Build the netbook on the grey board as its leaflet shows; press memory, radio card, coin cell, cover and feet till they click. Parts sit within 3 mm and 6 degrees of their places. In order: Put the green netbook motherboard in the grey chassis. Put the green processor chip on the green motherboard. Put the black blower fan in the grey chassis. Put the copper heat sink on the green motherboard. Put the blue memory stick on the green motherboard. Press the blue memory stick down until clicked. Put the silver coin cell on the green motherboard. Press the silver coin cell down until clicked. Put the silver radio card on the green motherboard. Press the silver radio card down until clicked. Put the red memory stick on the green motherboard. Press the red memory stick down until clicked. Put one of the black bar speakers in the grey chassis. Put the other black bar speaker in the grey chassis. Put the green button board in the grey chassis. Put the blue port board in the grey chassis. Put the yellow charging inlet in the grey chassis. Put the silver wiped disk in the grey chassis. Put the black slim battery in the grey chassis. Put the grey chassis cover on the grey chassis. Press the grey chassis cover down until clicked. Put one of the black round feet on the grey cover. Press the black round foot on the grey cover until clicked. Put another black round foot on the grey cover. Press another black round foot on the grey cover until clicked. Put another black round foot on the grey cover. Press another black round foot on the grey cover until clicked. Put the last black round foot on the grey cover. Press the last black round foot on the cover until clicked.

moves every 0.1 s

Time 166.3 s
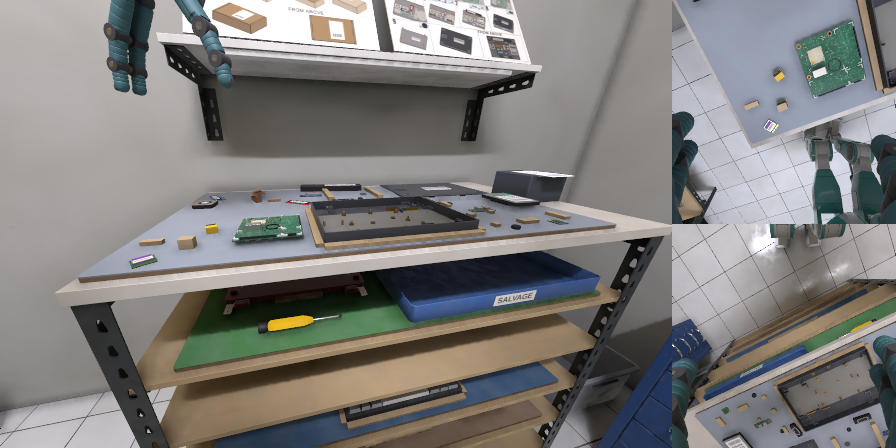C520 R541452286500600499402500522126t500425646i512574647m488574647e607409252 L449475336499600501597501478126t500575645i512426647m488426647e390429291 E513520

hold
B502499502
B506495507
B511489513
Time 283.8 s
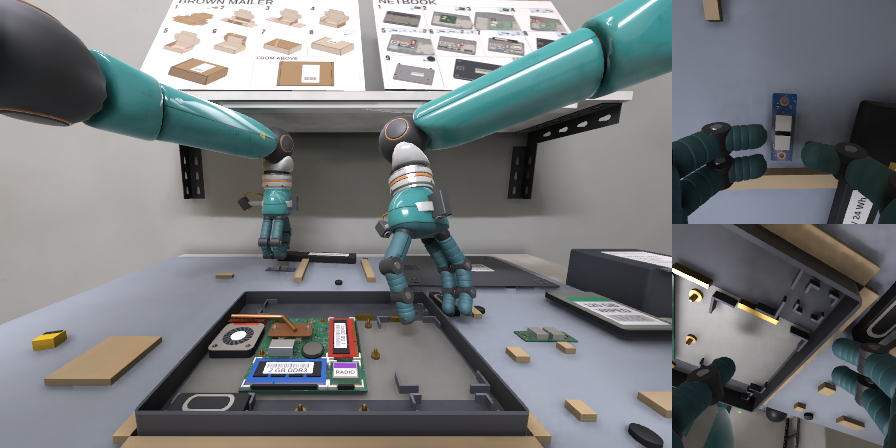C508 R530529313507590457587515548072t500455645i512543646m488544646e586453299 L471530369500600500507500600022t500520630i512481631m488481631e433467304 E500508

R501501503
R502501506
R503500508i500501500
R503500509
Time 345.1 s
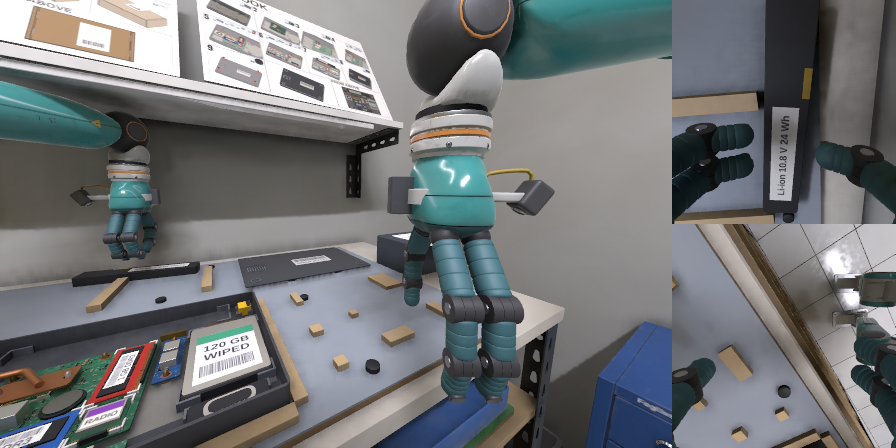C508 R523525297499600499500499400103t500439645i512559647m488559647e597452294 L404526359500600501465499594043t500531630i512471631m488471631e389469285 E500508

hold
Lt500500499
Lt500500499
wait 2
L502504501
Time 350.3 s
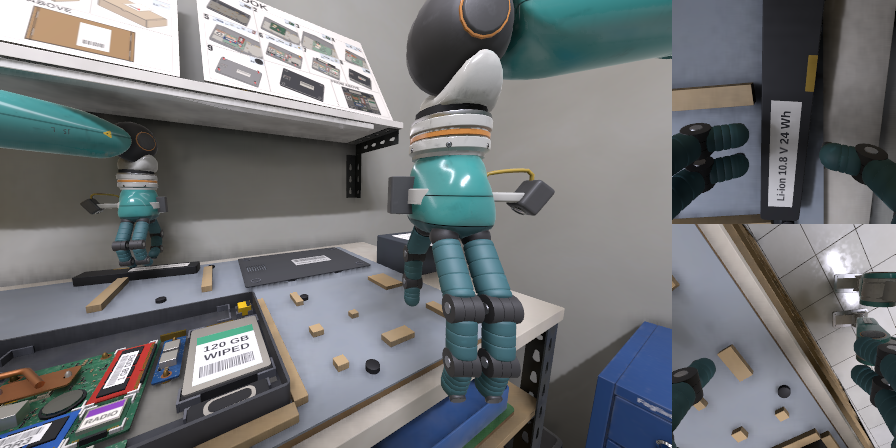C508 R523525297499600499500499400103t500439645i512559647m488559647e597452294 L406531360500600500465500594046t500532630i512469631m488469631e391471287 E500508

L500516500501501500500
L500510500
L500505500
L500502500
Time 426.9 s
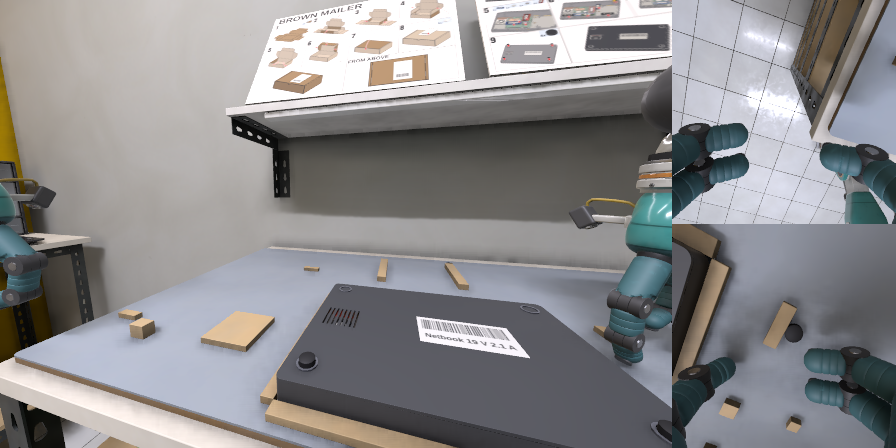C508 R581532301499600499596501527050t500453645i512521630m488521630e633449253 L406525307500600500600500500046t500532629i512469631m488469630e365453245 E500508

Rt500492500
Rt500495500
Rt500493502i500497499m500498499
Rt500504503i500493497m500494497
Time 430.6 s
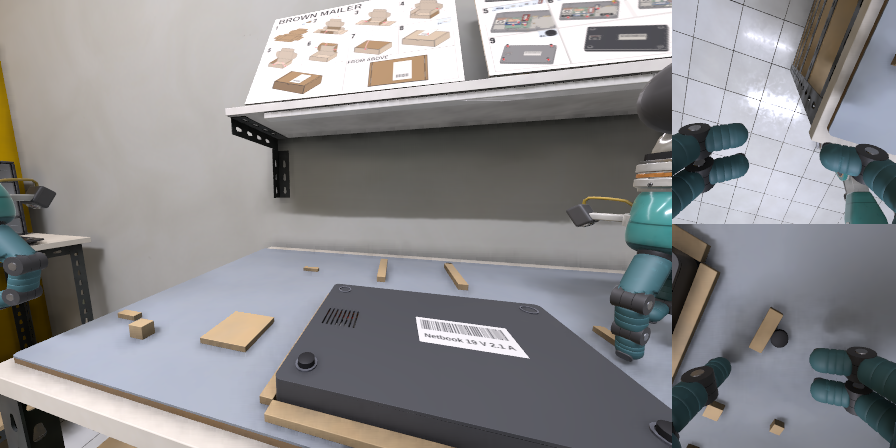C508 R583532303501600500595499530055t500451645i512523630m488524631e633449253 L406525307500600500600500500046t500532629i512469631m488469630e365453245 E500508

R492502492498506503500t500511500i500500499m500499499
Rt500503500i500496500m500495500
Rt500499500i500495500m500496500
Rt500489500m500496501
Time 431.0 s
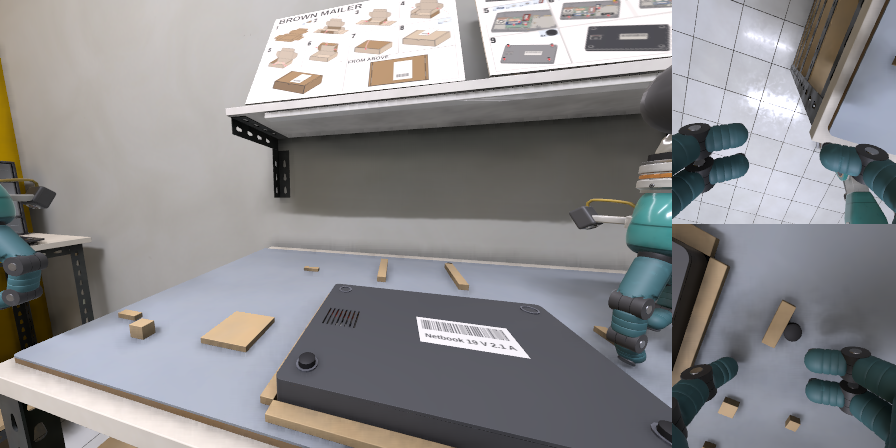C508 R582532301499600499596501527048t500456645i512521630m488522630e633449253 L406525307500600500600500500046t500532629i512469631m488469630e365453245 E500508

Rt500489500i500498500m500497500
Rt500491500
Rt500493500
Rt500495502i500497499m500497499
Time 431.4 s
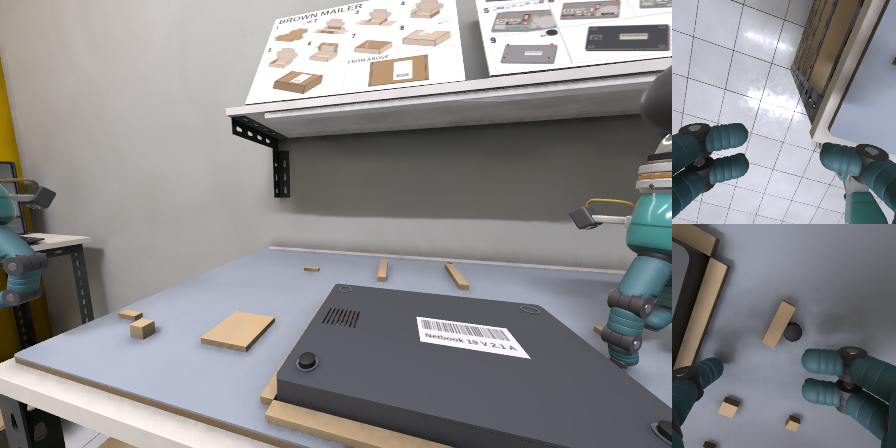C508 R582532301499600499596501527058t500444646i512519630m488519630e633449253 L406525307500600500600500500046t500532629i512469631m488469630e365453245 E500508

Rt500506503i500493497m500494497
Rt500516503i500491496m500491496
hold
Rm500496498
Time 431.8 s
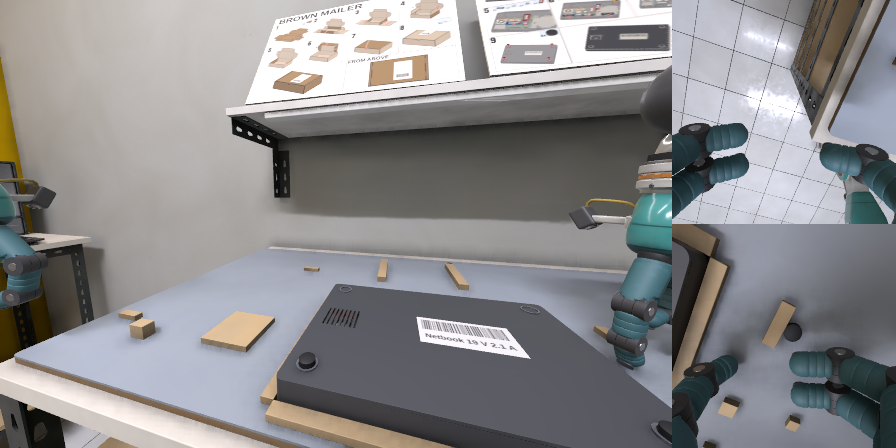C508 R582532301500600499596501527037t500457649i512511626m488511627e633449253 L406525307500600500600500500046t500532629i512469631m488469630e365453245 E500508

Rt500504500i500498500
Rt500502499m500499500
Ri500499500
hold
R503500504501498499500i500504505m500504505
R508499511502495497500t500497499i500517514m500517514
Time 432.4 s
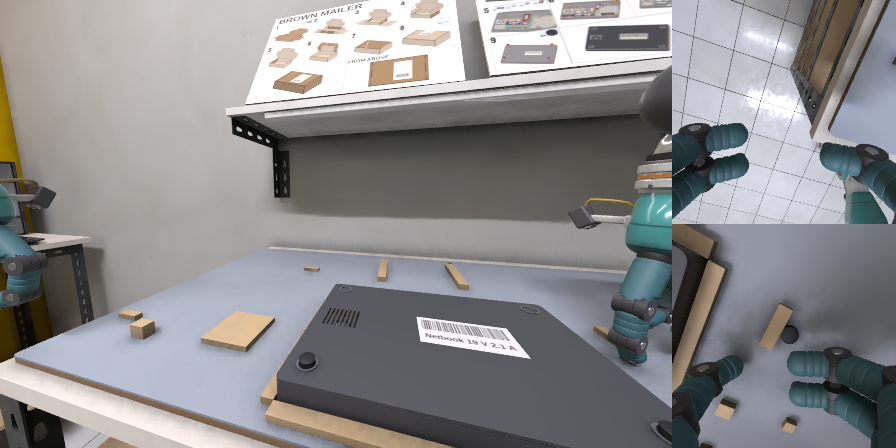C508 R582532303501600500596500529035t500460648i512512629m488512629e633449253 L406525307500600500600500500046t500532629i512469631m488469630e365453245 E500508

R513497518502491495500t500496498i500529518m500529518
R517496524503489494500t500494498i500529514m500529514
R519496526503488493500i500520507
R520496527503487493500t500498499
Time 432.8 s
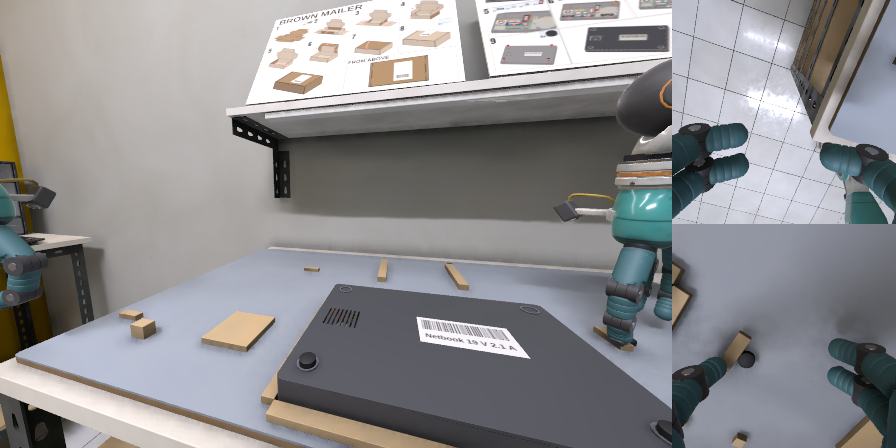C508 R589530312509600503589491545080t500444646i512542646m488542646e632449256 L406525307500600501600500500046t500532629i512469631m488469630e365453245 E500508

R516501522503491494500t500509498
R511505515503496496500t500518497
R508505510t500527499
Rt500532500
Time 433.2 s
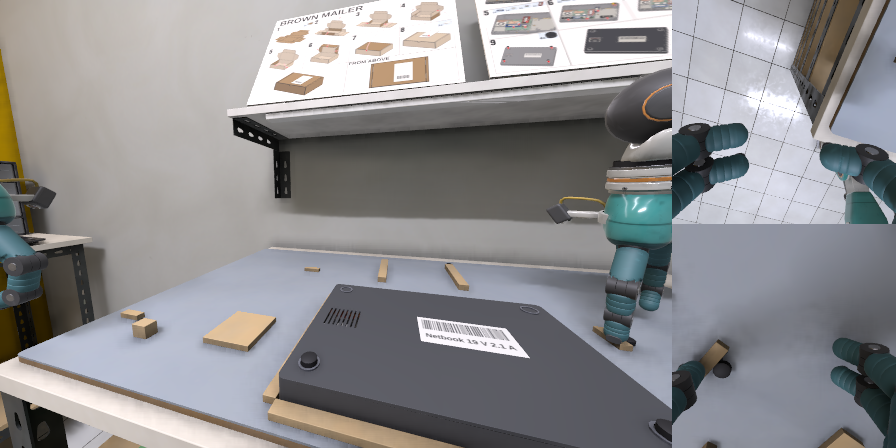C508 R592531315511599505584488552094t500433641i512544647m488543646e632450258 L406525307500600501600500500046t500532629i512469631m488469630e365453245 E500508

R506503507t500536501
R506503505t500539501
R506502503t500542501
R506503501t500544500
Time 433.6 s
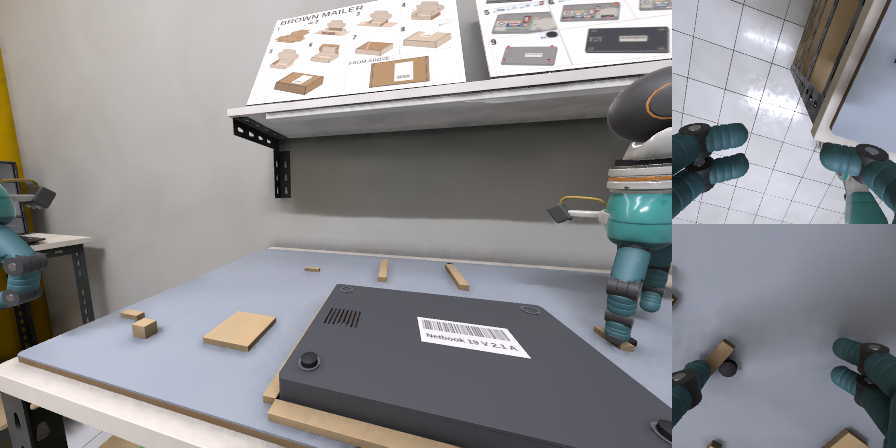C508 R591531314510599505585489552088t500438643i512544647m488543646e632450257 L406525307500600501600500500046t500532629i512469631m488469630e365453245 E500508

R507503498t500545499
R508504496t500543498
R509505495502501496500
R510505494
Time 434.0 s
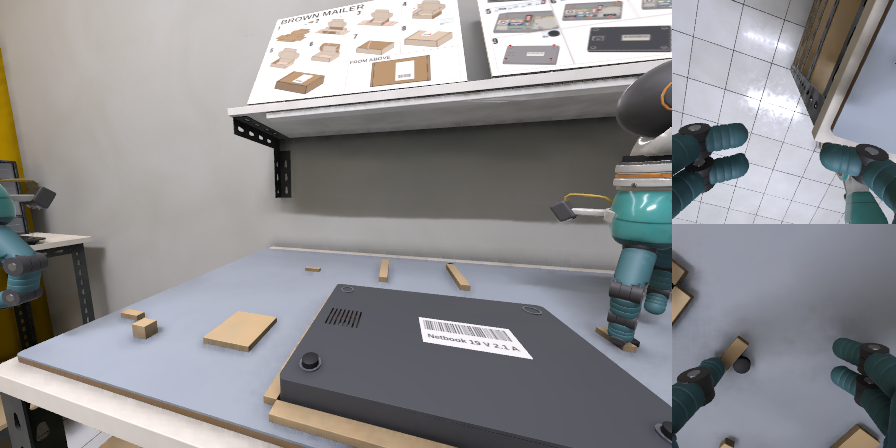C508 R589530312509599506586489550079t500447645i512544647m488543646e633450256 L406525307500600500600500500046t500532629i512469631m488469630e365453245 E500508

R512505495t500536496
Rt500523499i500498496m500498496
R511503496500501497500t500508500i500489485m500489485
R508500494499503498500t500504500i500488485m500488485
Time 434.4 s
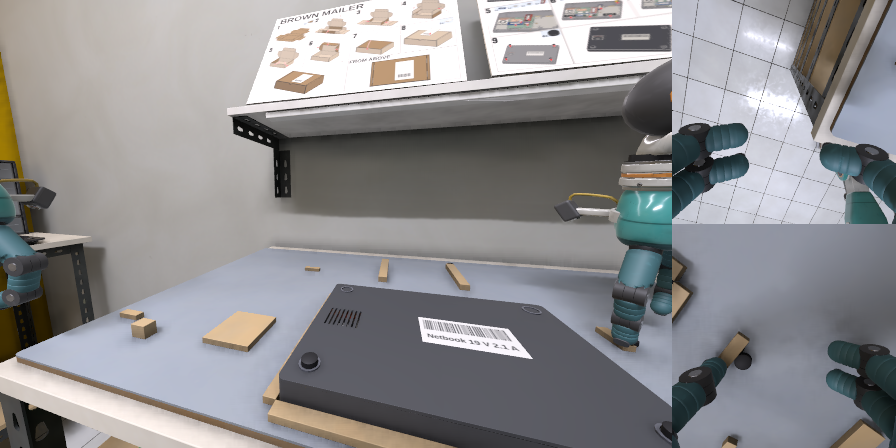C508 R589530311509599506587489548071t500447645i512536638m488535638e633449255 L406525307500600500600500500046t500532629i512469631m488469630e365453245 E500508

R497501486497508502500t500504500i500489489m500490489
R483504478496515507500i500490495m500490496
R478505477496516508500t500502500i500490498m500490499
R483504483497512506500i500494499m500495499
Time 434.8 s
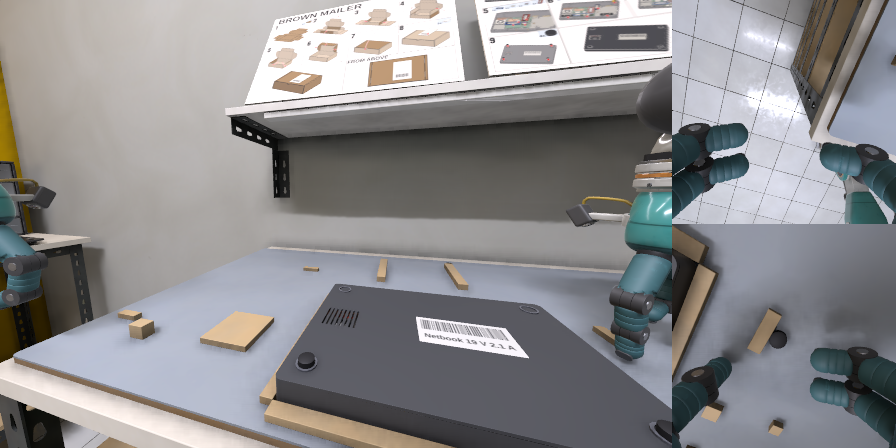C508 R583532303501600500595499530055t500452645i512524630m488523631e633449253 L406525307500600500600500500046t500532629i512469631m488469630e365453245 E500508

R491502491498506503500t500498500i500495500m500495500
R497501497i500501500m500499500
Rt500505500i500498499m500497499
Rt500494500i500497500m500497500
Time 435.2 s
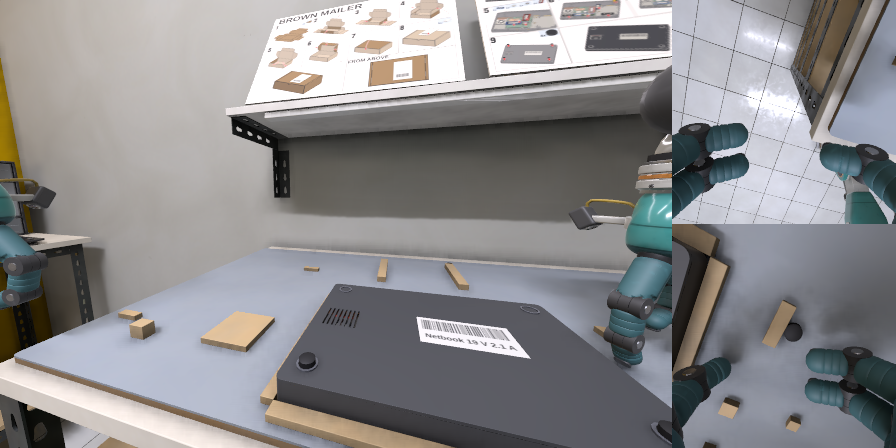C508 R581532301500600499596500527052t500453645i512522630m488521630e633449253 L406525307500600500600500500046t500532629i512469631m488469630e365453245 E500508

Rt500494500m500498500
hold
Rt500496500
hold
Rt500496500
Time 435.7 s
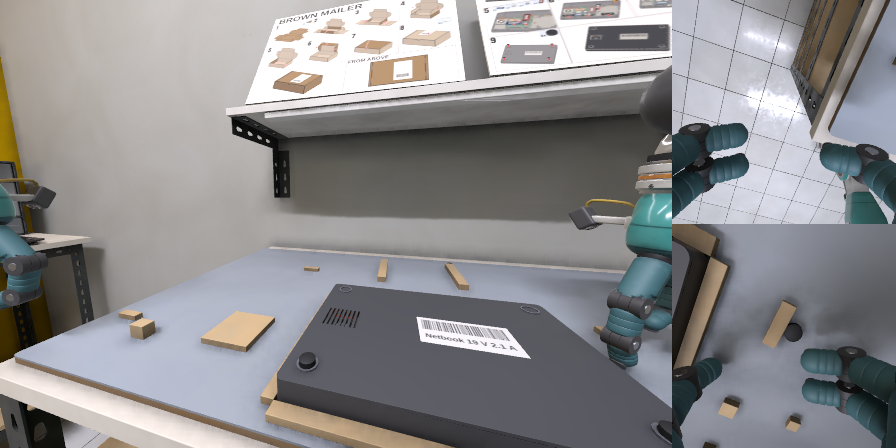C508 R581532301500600499596501527059t500443645i512519630m488519630e633449253 L406525307500600500600500500046t500532629i512469631m488469630e365453245 E500508

Rt500496503i500497499m500496499
Rt500506504i500493497m500493497
Rt500516503i500490495m500490495
Ri500492496m500493496
Rt500510500i500496498m500496498
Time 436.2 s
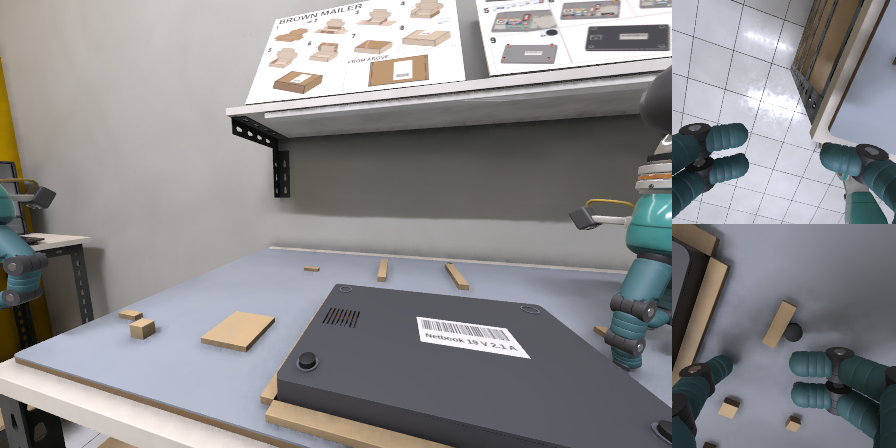C508 R581532301500600499596501527040t500454649i512510626m488511626e633449253 L406525307500600500600500500046t500532629i512469631m488469630e365453245 E500508

Rt500505500i500499500m500498500
hold
R503500504500498499500i500503504m500503504
R507499509501496498500t500500498i500514512m500514512
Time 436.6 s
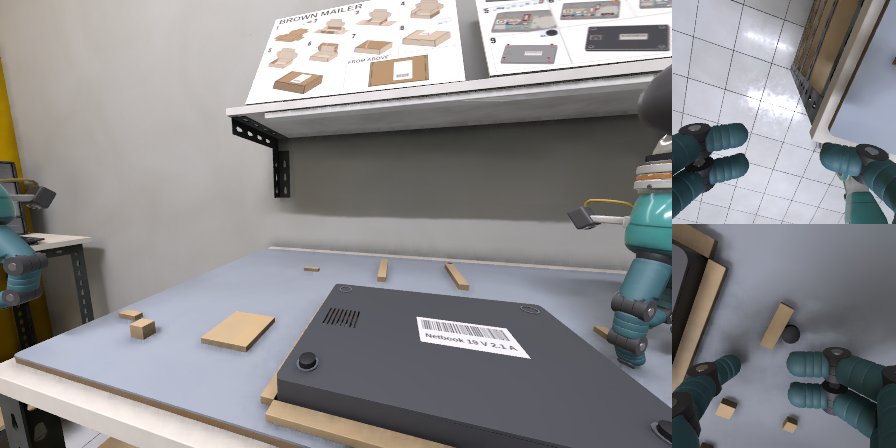C508 R582532302501600499596500529036t500458649i512511628m488511628e633450253 L406525307500600500600500500046t500532629i512469631m488469630e365453245 E500508

R512497517502492496500t500497498i500527518m500527518
R517496523503489494500t500497497i500530516m500530516e497496506
R519496526503487493500t500497498i500522509m500522509e496499509
R520496527504487493500t500500498e496500508
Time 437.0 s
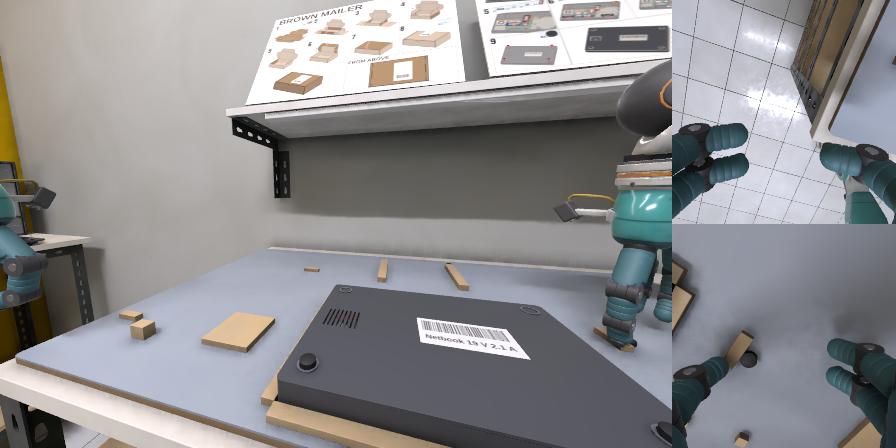C508 R589531312508600503589491545079t500446647i512541646m488541646e632450256 L406525307500600501600500500046t500532629i512469631m488469630e365454245 E500508

R517501522503491494500t500507497
R512504517503495496500t500516497
R508504512t500525499
Rt500531501
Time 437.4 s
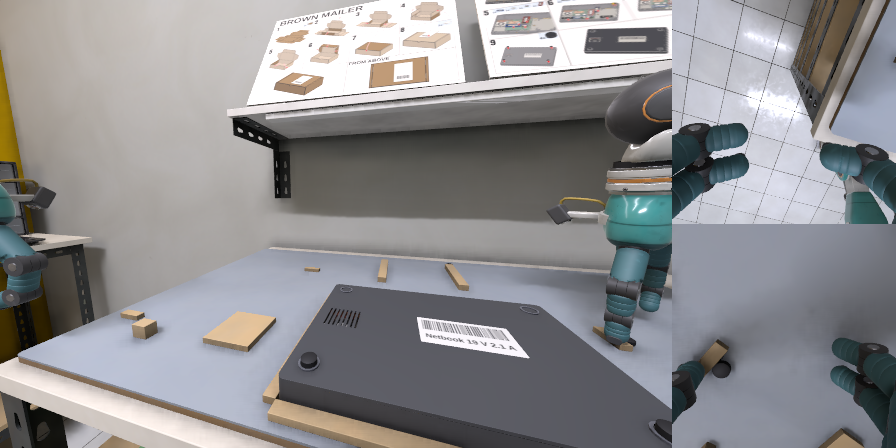C508 R592531315511599505584488553093t500433641i512543647m488543647e632450258 L406525307500600501600500500046t500532629i512469631m488469630e365453245 E500508

R506503507t500536501
R506502506t500539501
R505502503t500542501
R506502501t500544500
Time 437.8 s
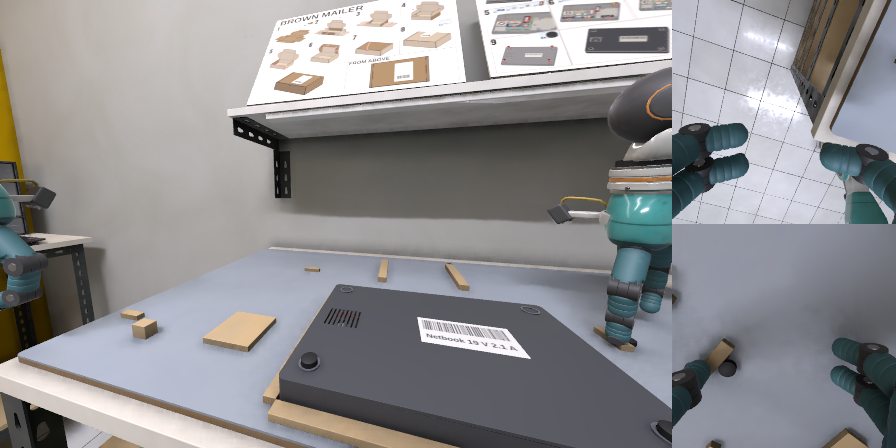C508 R591531314510599505585489552088t500438643i512543647m488543647e632450257 L406525307500600501600500500046t500532629i512469631m488469630e365453245 E500508

R506503499t500545499
R507504497t500544498
R509504496
R510505495
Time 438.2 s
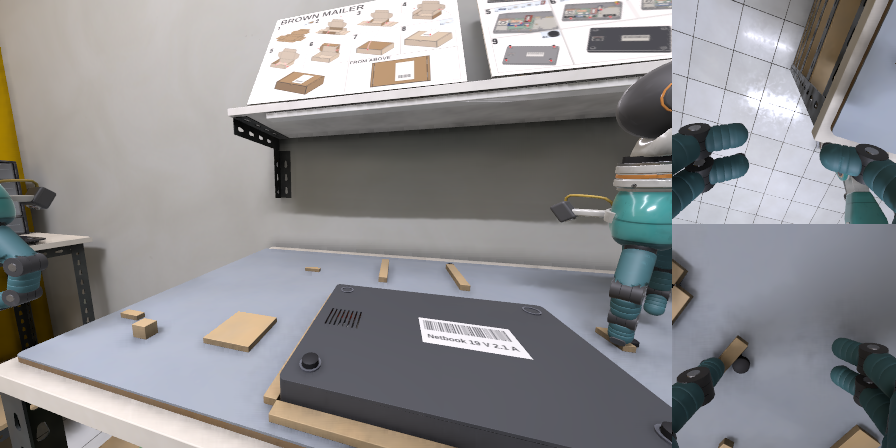C508 R589531312509599506586489550079t500447645i512543647m488543647e633449256 L406525307500600500600500500046t500532629i512469631m488469630e365453245 E500508

R511505495
Rt500528498i500500499m500500499
R512503497500500496500t500509500i500491487m500491487
R509500495499502497500t500504500i500489484m500489484
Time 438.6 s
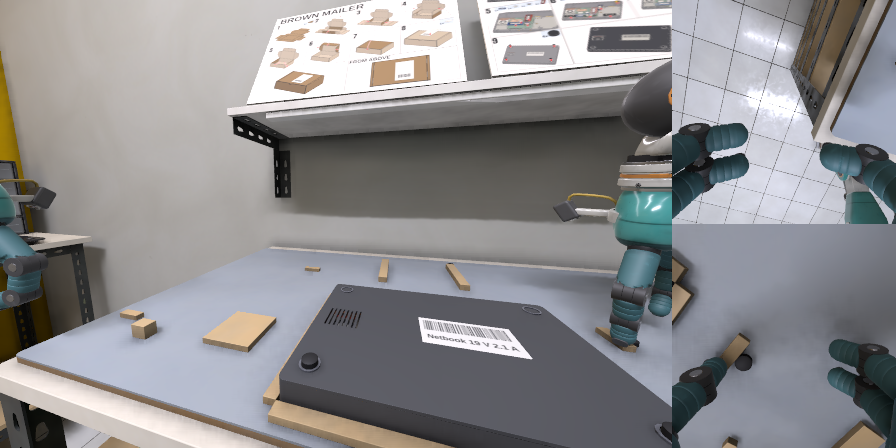C508 R589530311509599506587489548073t500447645i512537640m488537640e633449255 L406525307500600500600500500046t500532629i512469631m488469630e365453245 E500508

R500500488498507501500t500503500i500490487m500490487
R485504478496514506500i500490494m500490494
R478505476496516508500i500490498m500490498
R481504482497513506500i500489499m500493499
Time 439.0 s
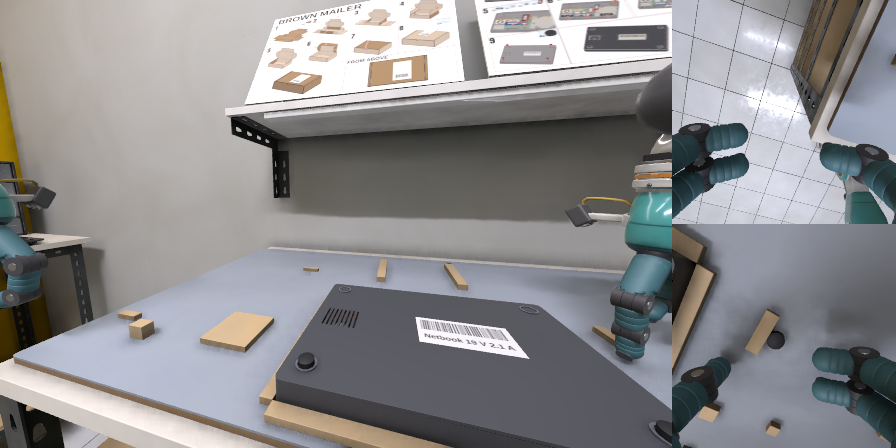C508 R583532303502600500595498531057t500451645i512525631m488525631e633449253 L406525307500600500600500500046t500532629i512469631m488469630e365453245 E500508

R489502490498507504500t500498500i500494499m500494499
Rt500496500i500500499m500499500
Rt500503500i500499499m500498499
Rt500497500i500498500m500497500
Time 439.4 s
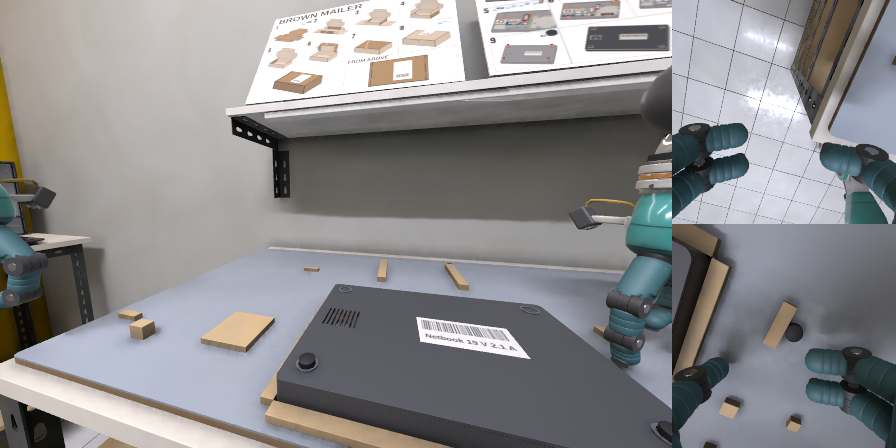C508 R581532301499600499596501527054t500451645i512521630m488522630e633449253 L406525307500600500600500500046t500532629i512469631m488469630e365453245 E500508

Rt500501500
Rt500494500
Rt500495500
Rt500495500
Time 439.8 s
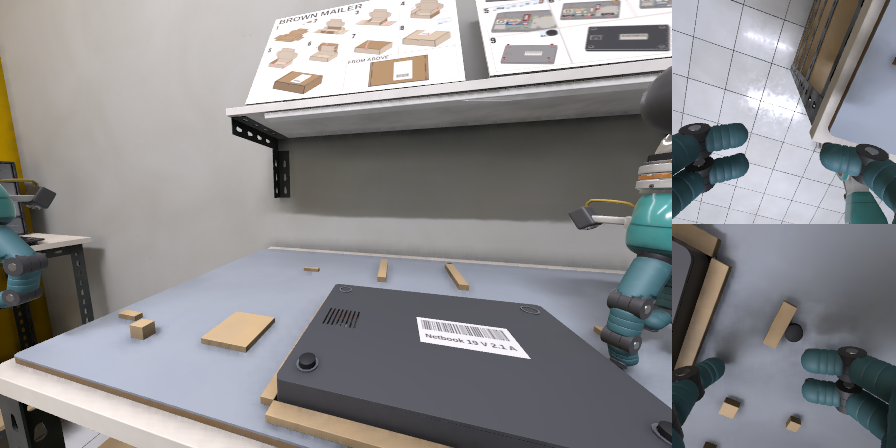C508 R581532301499600499596501527057t500445645i512519630m488519630e633449253 L406525307500600500600500500046t500532629i512469631m488469630e365453245 E500508

Rt500497500
Rt500493502i500497499m500497499
Rt500503503i500494497m500493497
Rt500515503i500490495m500490495
Ri500492497
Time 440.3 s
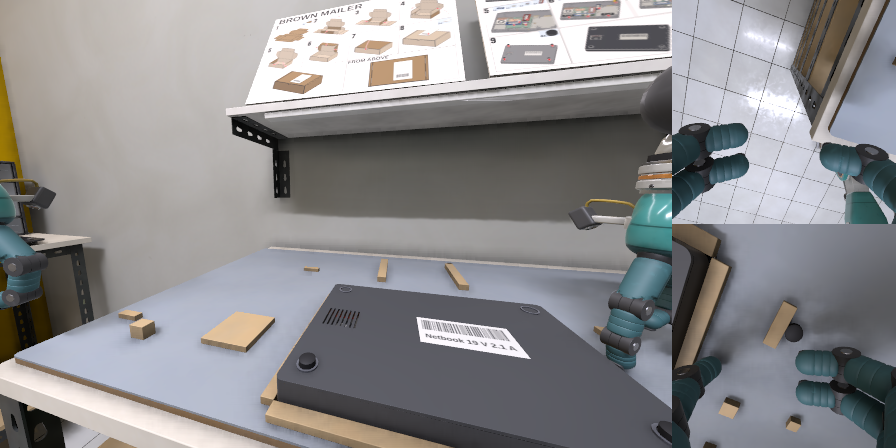C508 R581532301499600499596501527050t500446648i512514628m488513628e633449253 L406525307500600500600500500046t500532629i512469631m488469630e365453245 E500508

Rt500512501m500495499
Rm500498500
Rt500503499
R503500504500498499500t500501499i500504504m500504504
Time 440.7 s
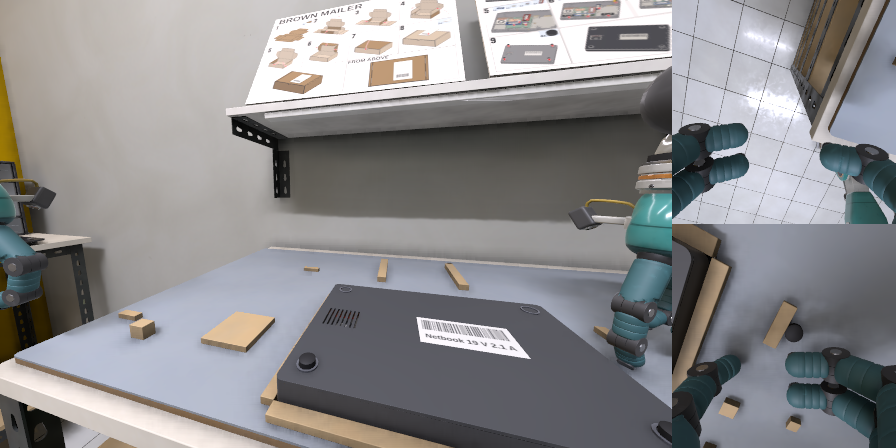C508 R581532301499600499596501527034t500458649i512509626m488509626e633449253 L406525307500600500600500500046t500532629i512469631m488469630e365453245 E500508

R508499510501496498500t500499498i500517514m500515512
R513497517502492496500t500496498i500530519m500527517
R517496523503489494500t500496497i500526513m500528514
R520496526504487493500t500496498i500520507m500520508
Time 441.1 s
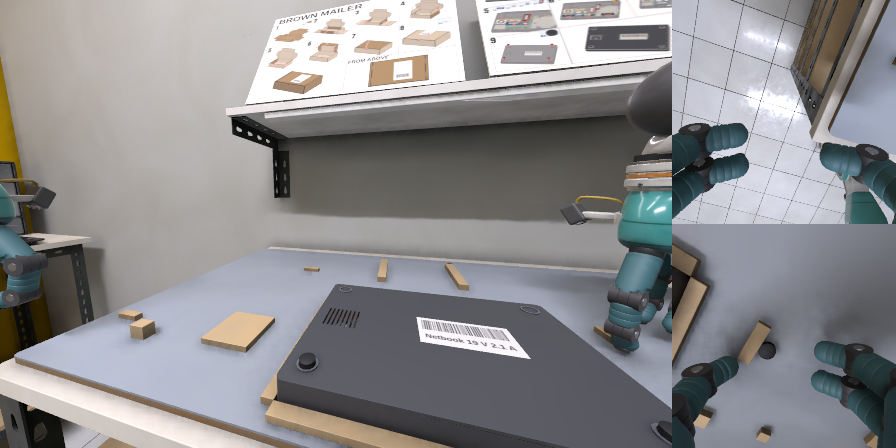C508 R586531308505600502593495537060t500455646i512534644m488532643e633449255 L406525307500600500600500500046t500532629i512469631m488469630e365453245 E500508

R520496527503487492500t500497499m500512503
R517500523503491493500t500508498m500506502
R511504516503496496500t500518498
R508505511503499498500t500527499
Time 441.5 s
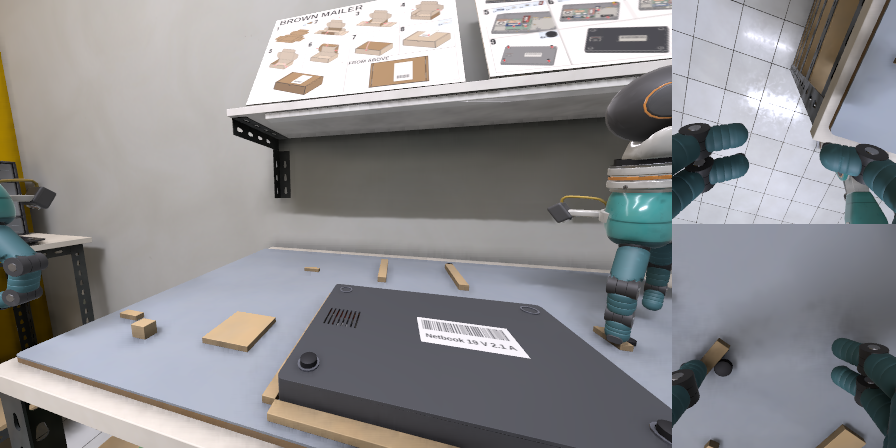C508 R592531315511599505585488551093t500433642i512543646m488544647e632450258 L406525307500600501600500500046t500532629i512469631m488469630e365453245 E500508

Rt500533500
R506503507t500536501
R506503505t500539501
R506503503t500542501
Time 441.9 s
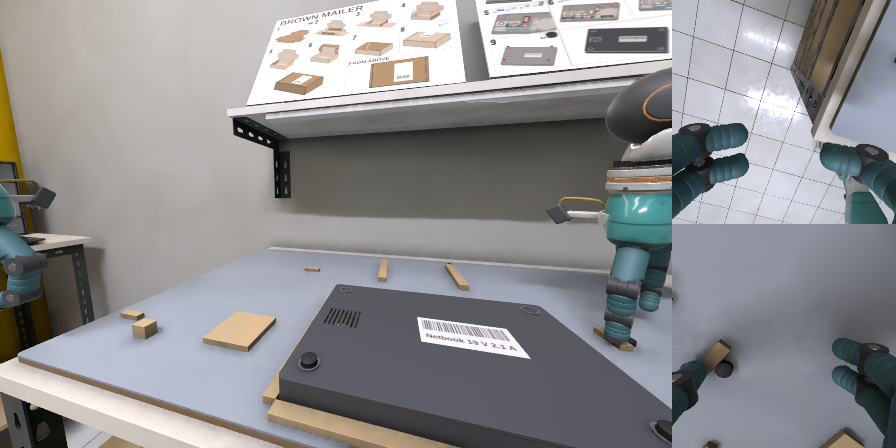C508 R591531315510599505584489553092t500435642i512543646m488544647e632451258 L406525307500600501600500500046t500532629i512469631m488469630e365453245 E500508

R507503500t500544500
R507503498t500545499
R508504496t500544498
R509505495
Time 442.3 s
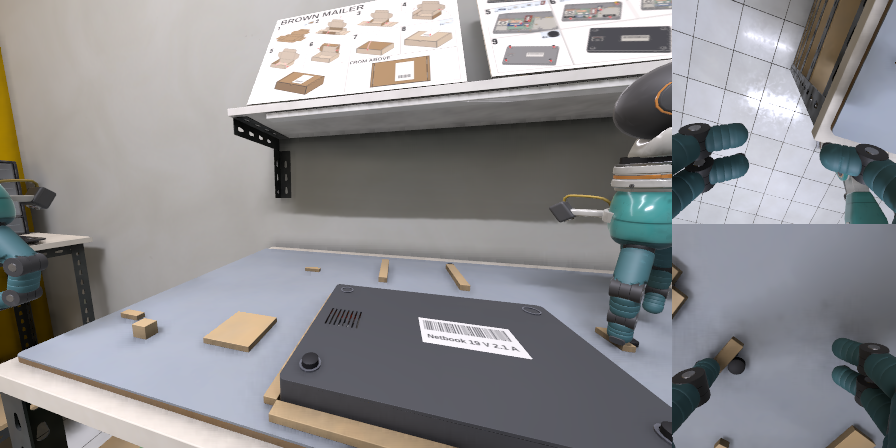C508 R590531313509599506585489551083t500444645i512543646m488544647e633450256 L406525307500600500600500500046t500532629i512469631m488469630e365453245 E500508

R510505494
R512505495
Rt500525499i500499498m500499499
R511503497500501496500t500509500i500490486m500490487
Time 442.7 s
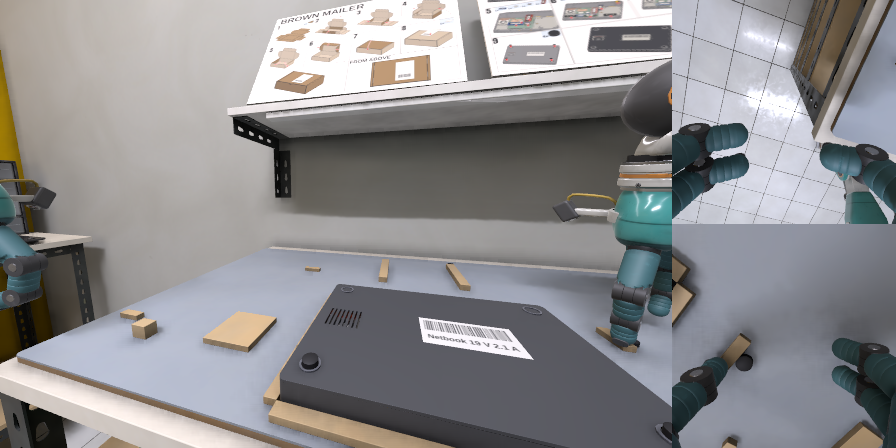C508 R589530312509599507586489549078t500448646i512543646m488544647e633450255 L406526307500600500600500500046t500532629i512469631m488469630e365453245 E500508

R509500495499502498500t500504500i500488485m500488484
R498501487498507502500t500504500i500490488m500489487
R484504477496515506500t500505500i500490495m500490494
R478505477496516508500t500502500i500490498m500490498
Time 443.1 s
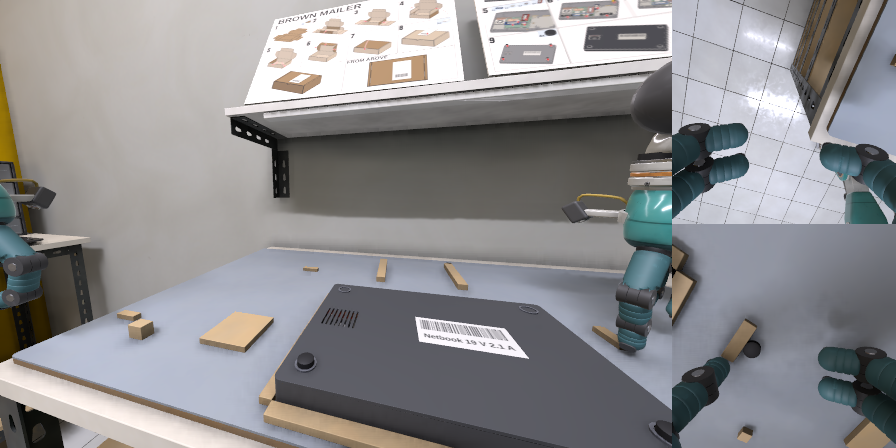C508 R586531306505600502592494538061t500451645i512529631m488530631e633449253 L406525307500600500600500500046t500532629i512469631m488469630e364453245 E500508

R482504483497512506500i500494499m500494499
R490502490498506503500t500498500i500494499m500494499
Rt500497500i500499500m500499500
R499500499499501501500t500504501i500497499m500497499
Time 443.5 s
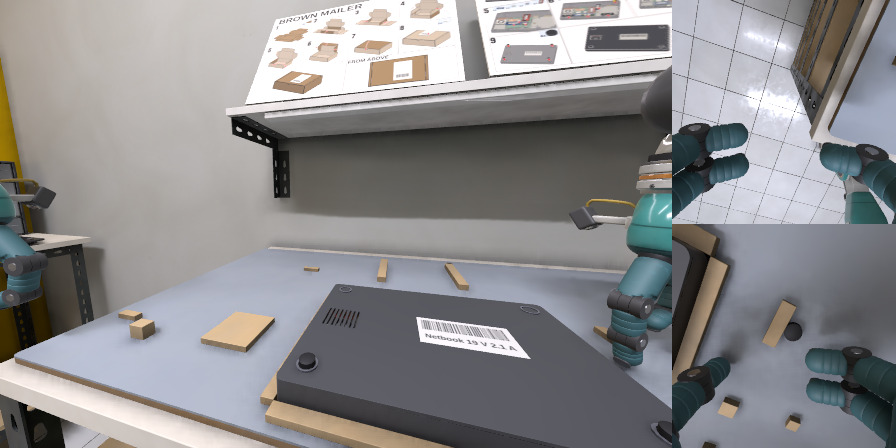C508 R581532301500600499596500527055t500450645i512522630m488522630e633450253 L406525307500600500600500500046t500532629i512469631m488469630e365453245 E500508

Rt500498500i500497500m500497500
R500500500500500500500t500502500
Rt500499500
Rt500498500
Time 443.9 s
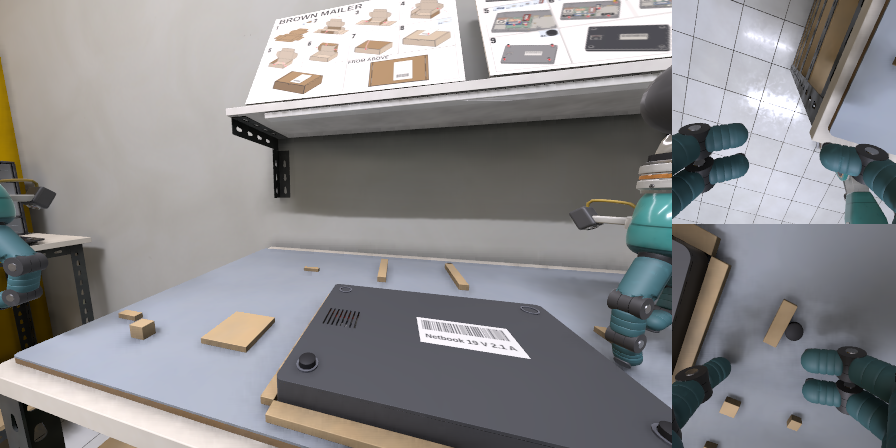C508 R581532301499600499596501526051t500451646i512519630m488519630e634450253 L406525307500600500600500500046t500532629i512469631m488469630e365453245 E500508

Rt500497500
Rt500496500
Rt500494501i500497499m500497499
Rt500504502i500493497m500493497
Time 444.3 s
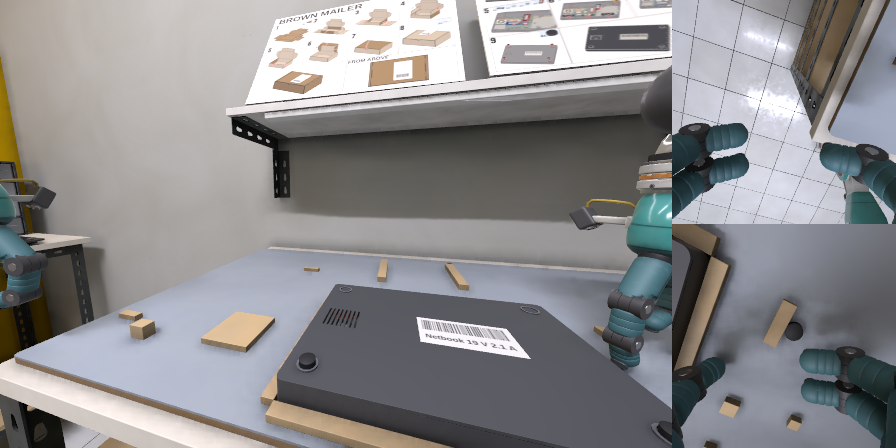C508 R581532301499600499596501527055t500446646i512517630m488518630e634450253 L406525307500600500600500500046t500532629i512469631m488469630e365453245 E500508

Rt500515501i500490495m500490495
Rt500515501i500492496m500492496
Ri500496498m500496498
Ri500499500
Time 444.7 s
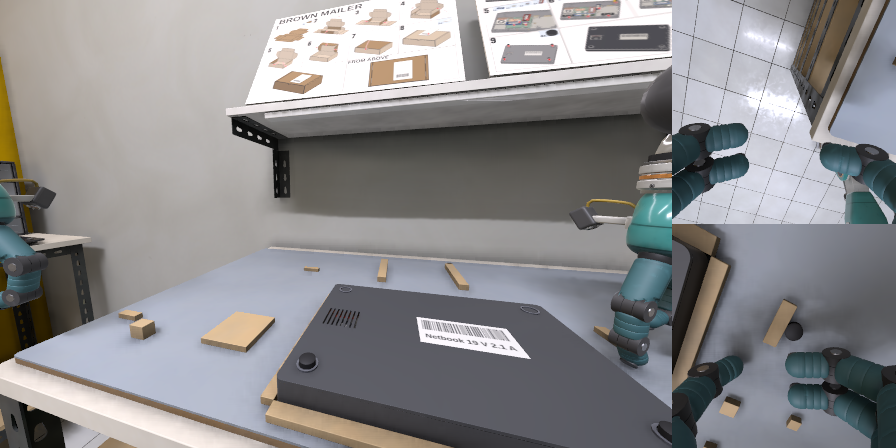C508 R581532301499600499596501527031t500461648i512509626m488510626e634450253 L406525307500600500600500500046t500532629i512469631m488469630e365453245 E500508

hold
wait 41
Ri500503501m500502501
R501497501500497500500t500476498i500513505m500512505
R501493502500493500500t500481498i500512504
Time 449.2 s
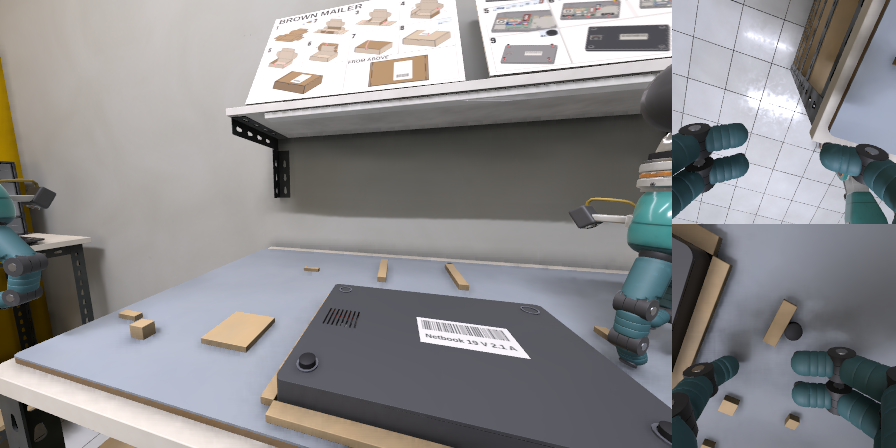C508 R582531302499600499596501530048t500450648i512516629m488515629e634449253 L406525307500600500600500500046t500532629i512469631m488469630e365453245 E500508

R502494504500486500500t500484498e499495500
R502498505500479500500i500504501
R502500507500476500500m500502500
R503501507500476500500t500496500m500501500
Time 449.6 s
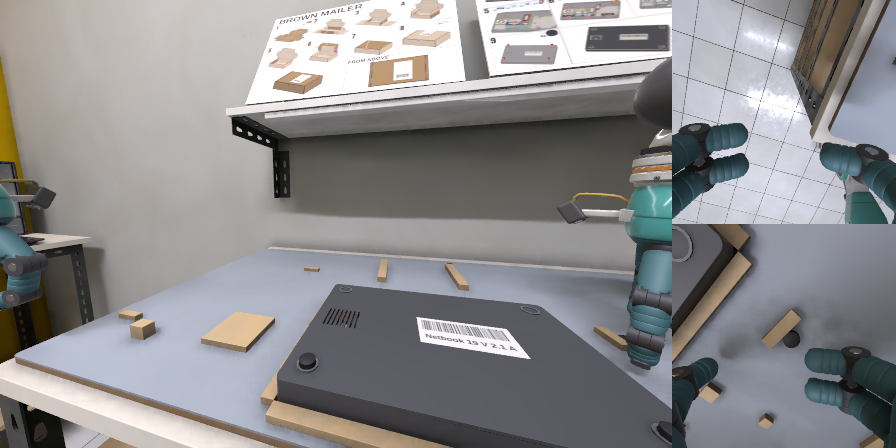C508 R582530304500600499582501557064t500441646i512522631m488521631e633449253 L406525307500600500600500500046t500532629i512469631m488469630e365453245 E500508

R503501506500476500500t500496502i500497499m500497499
R503500506500477500500t500506504i500493497m500493497
R502500505500481500500t500517503i500490495m500490495
R502500503500486500500t500517502m500492496
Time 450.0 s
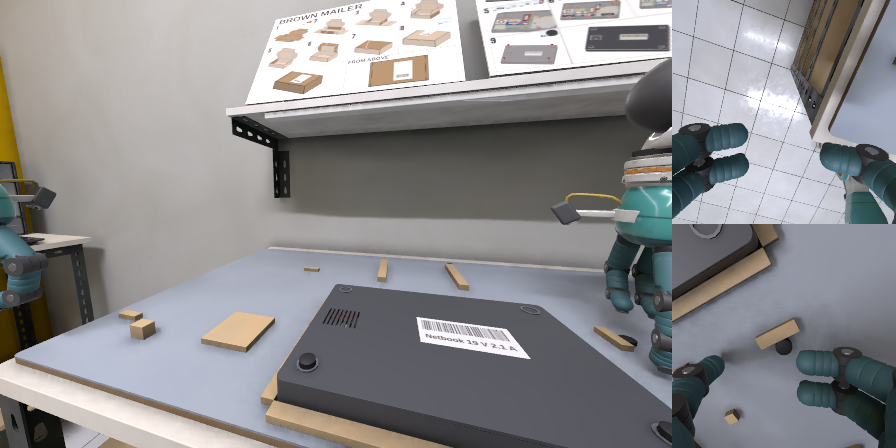C508 R583530306500600499561501579048t500449649i512514627m488514627e633449254 L406525307500600500600500500046t500532629i512469631m488469630e365453245 E500508

R501500502500493500500t500512500i500496498m500496498
Rt500506500i500499500m500499500
hold
R500500500500500500500
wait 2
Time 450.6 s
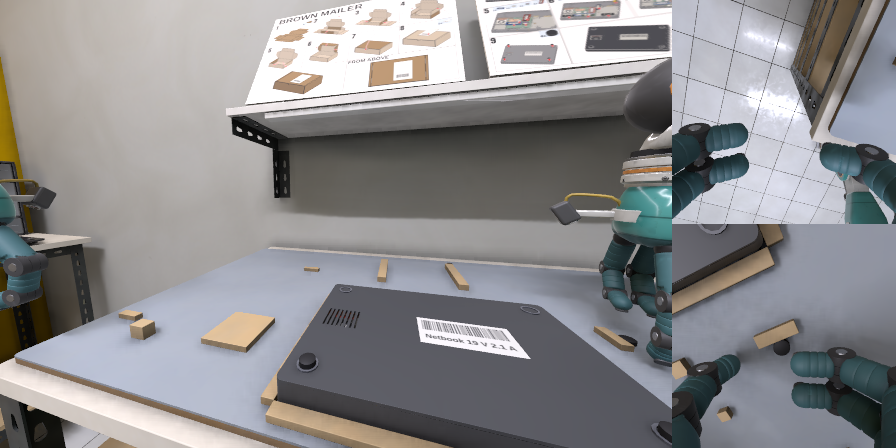C508 R584530307500600499558501581038t500457650i512512626m488512627e633449254 L406525307500600500600500500046t500532629i512469631m488469630e365453245 E500508

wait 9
Rt500499499i500504505m500505505
Rt500498498i500519515m500515512
Rt500494497i500532519m500528517
Rt500494497i500527513m500530515
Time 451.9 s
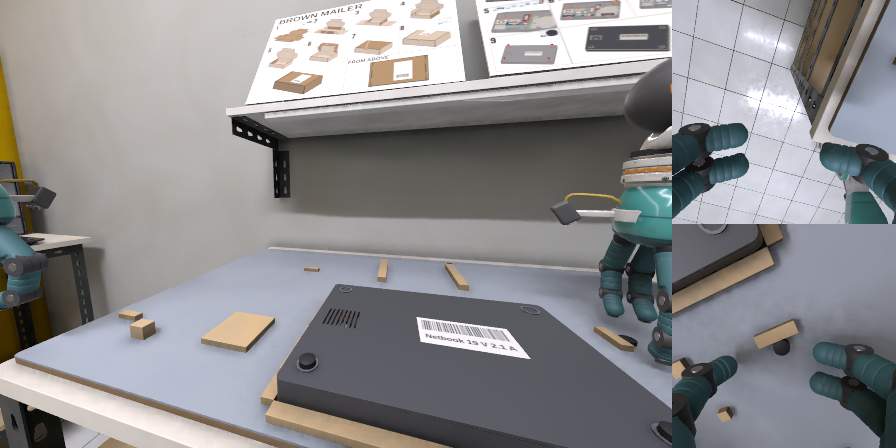C508 R584530307500600499558501581062t500454647i512535644m488531641e633449254 L406525307500600500600500500046t500532629i512469631m488469630e365453245 E500508

Rt500497498i500519506m500521508
Rm500511503
Ri500505501
Rt500499499i500502500
hold
Rt500502500i500498500m500498500
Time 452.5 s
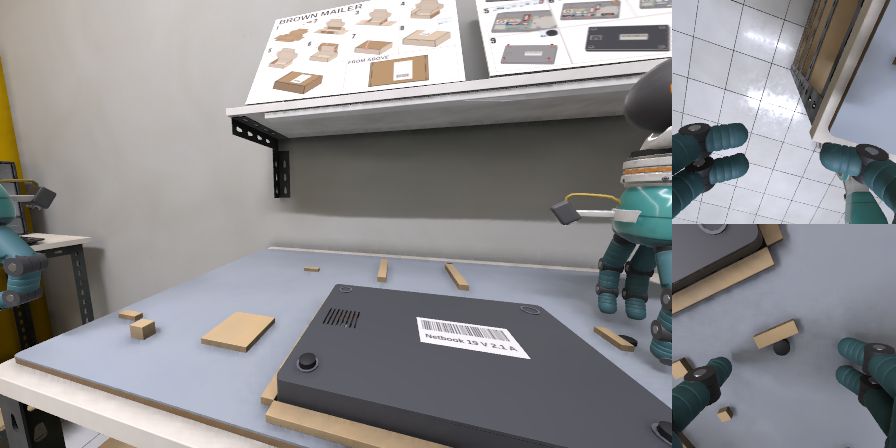C508 R584530307500600499558501581079t500451646i512548647m488547647e633449254 L406525307500600500600500500046t500532629i512469631m488469630e365453245 E500508

Rt500509493i500489491m500489490
Rt500512489i500488489m500488489
Rt500510487i500487485m500487485
Rt500510489i500489491m500490491
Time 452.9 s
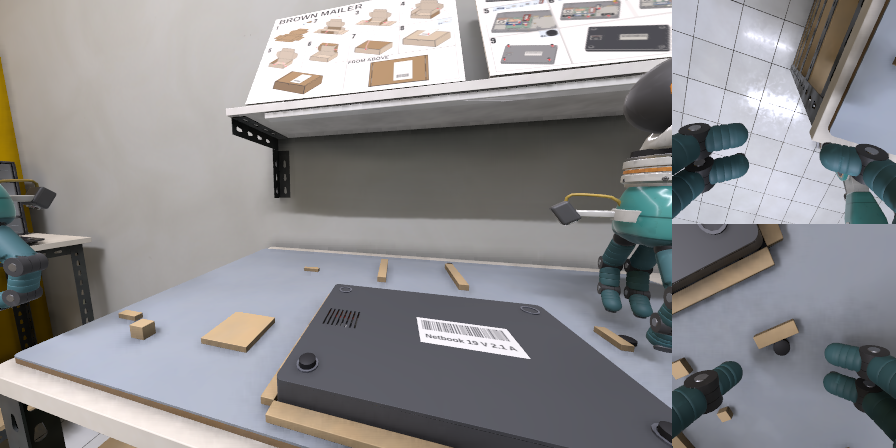C508 R584530307500600499558501581054t500463636i512534636m488534636e633449254 L406525307500600500600500500046t500532629i512469631m488469630e365453245 E500508

Rt500508494i500490495m500490495
Rt500505497i500490499m500491499
Rt500503499i500494499m500494499
Rt500503500i500494500m500495500
